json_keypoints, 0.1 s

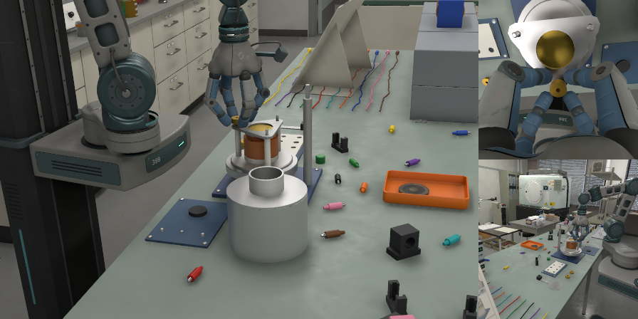R 369 10 149, 0 0 -100, -67 -74 0, 30, tips 0 -24 156, 24 0 157, 0 24 156, -25 0 156. Base. Camera 904 -1099 567, -40 83 -39, 91 42 -4
{"arm": {"points": [369.1, 9.3, 269.3, 385.8, 28.0, 149.4, 352.7, -8.9, 149.3], "thumb": [0.0, -24.2, 156.1], "index": [23.7, 0.0, 156.6], "middle": [0.0, 24.4, 156.4], "ring": [-25.0, 0.0, 156.2]}, "base": [0.0, 0.0, 0.000]}

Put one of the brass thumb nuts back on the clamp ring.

{"arm": {"points": [368.8, 9.1, 269.2, 387.6, 31.1, 149.3, 350.5, -12.4, 149.2], "thumb": [0.0, -28.1, 157.1], "index": [28.3, 0.0, 157.5], "middle": [0.0, 28.9, 157.4], "ring": [-28.8, 0.0, 156.3]}, "base": [0.2, 0.0, 0.000]}
